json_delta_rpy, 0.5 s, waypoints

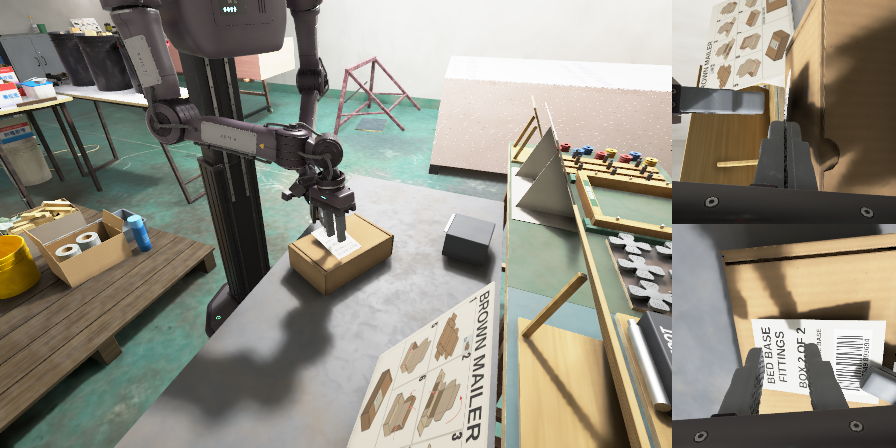R 470 -33 119, 14 -1 -99, -99 7 -14, 31. L 399 4 93, 86 -48 -14, -12 7 -99, 0. Base. Camera 951 -504 605, -59 58 -56, 70 71 0

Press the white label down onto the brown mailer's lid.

{"right": {"position": {"x": 2.2, "y": 9.2, "z": -35.9}, "rotation": {"roll": 0.5, "pitch": 8.0, "yaw": 0.0}, "grip": 0.25}, "left": {"position": {"x": -1.1, "y": -0.6, "z": -0.6}}, "base": {"forward": 0.2, "left": -0.3, "turn_left": 0.0}}
